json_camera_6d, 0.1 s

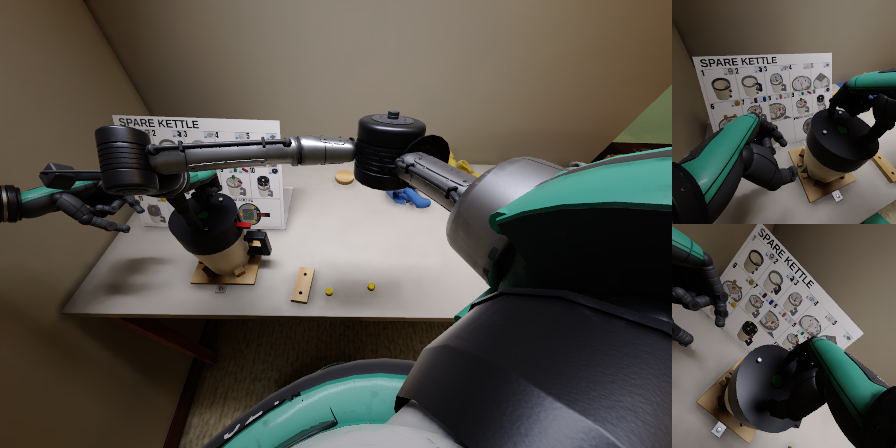R -281 -29 488, -4 63 78, -17 -77 61, 40, tips 14 9 124, 14 84 126, 7 44 74, -10 41 66, -21 39 59. L -421 -13 479, 62 52 59, -6 78 -63, 20, tips 15 -22 125, 15 -71 125, 6 -43 74, -10 -40 66, -21 -39 60. Base. Head -32 48. Camera 567, 3 -63 -77
{"right": {"position": [-0.281, -0.029, 0.488], "rotation": [-0.985, 0.111, -0.134, -0.170, -0.772, 0.612], "gripper": 0.040, "thumb": [0.014, 0.009, 0.124], "index": [0.014, 0.084, 0.126], "middle": [0.007, 0.044, 0.074], "ring": [-0.010, 0.041, 0.066], "little": [-0.021, 0.039, 0.059]}, "left": {"position": [-0.421, -0.013, 0.479], "rotation": [0.784, -0.355, -0.510, -0.055, 0.778, -0.626], "gripper": 0.020, "thumb": [0.015, -0.022, 0.125], "index": [0.015, -0.071, 0.125], "middle": [0.006, -0.043, 0.074], "ring": [-0.010, -0.040, 0.066], "little": [-0.021, -0.039, 0.060]}, "base": [0.000, 0.000, 0.000], "head": [-0.558, 0.838]}

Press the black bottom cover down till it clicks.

{"right": {"position": [-0.281, -0.018, 0.501], "rotation": [-0.985, 0.115, -0.129, -0.171, -0.765, 0.621], "gripper": 0.025, "thumb": [0.015, 0.022, 0.123], "index": [0.015, 0.073, 0.125], "middle": [0.007, 0.044, 0.072], "ring": [-0.010, 0.041, 0.064], "little": [-0.021, 0.039, 0.058]}, "left": {"position": [-0.421, -0.013, 0.480], "rotation": [0.783, -0.356, -0.510, -0.055, 0.777, -0.627], "gripper": 0.020, "thumb": [0.015, -0.023, 0.125], "index": [0.015, -0.071, 0.125], "middle": [0.006, -0.044, 0.074], "ring": [-0.010, -0.040, 0.065], "little": [-0.022, -0.039, 0.060]}, "base": [0.000, 0.000, 0.000], "head": [-0.558, 0.838]}
